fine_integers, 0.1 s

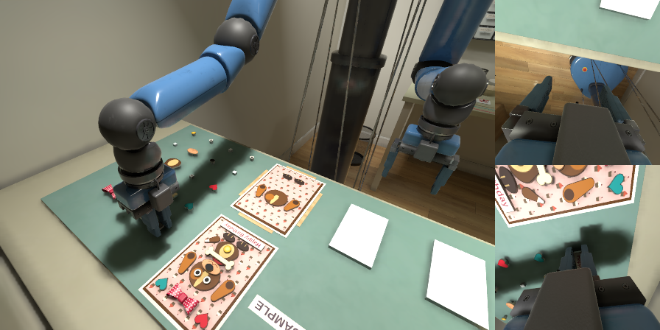R 657 -224 33, 0 0 -100, 99 -15 0, 16. L 283 217 54, 0 0 -100, -15 -99 0, 94. Base. Camera 866 81 423, -72 -37 -59, -47 89 1
65729,-22356,3276,-23759,-20517,30,1648,28308,21650,5389,-31322,2381,-29,9384,0,0,0

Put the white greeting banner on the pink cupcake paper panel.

64596,-21494,4496,-23752,-20513,44,1156,28293,21651,5395,-31322,2381,-33,9384,1,1,0
